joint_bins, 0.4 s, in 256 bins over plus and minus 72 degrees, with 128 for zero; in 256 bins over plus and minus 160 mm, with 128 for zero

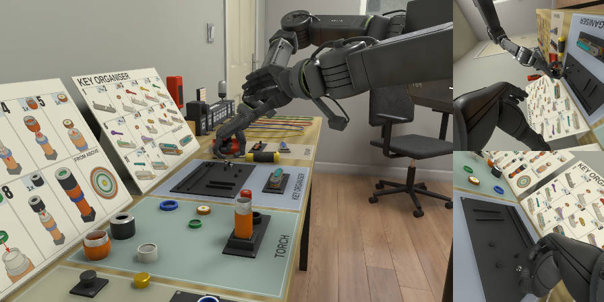R joints 103 49 -131 110 41 -43 84, 535 -209 29, 0 0 -100, 99 10 0, 10, tips 14 24 90, 15 55 92, 5 37 63, -8 34 55, -18 33 50. L joints 92 53 -104 120 11 -9 16, 529 36 206, 81 -33 -48, 23 94 -26, 81, tips 13 10 103, 18 -89 104, 3 -90 105, -11 -90 102, -24 -88 86. Torso joints 676. Base. Camera 661 693 307, -12 -95 -27, -99 13 -1

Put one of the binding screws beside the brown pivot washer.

119 130 135 126 124 126 126 0 129 132 126 129 123 125 128 128 126 128 128 127 128 128 127 128 128 128 128 128 128 128 255 128 128 128 128 128 128 128 128 128 128 128 128 128 128 128 128 128 128 128
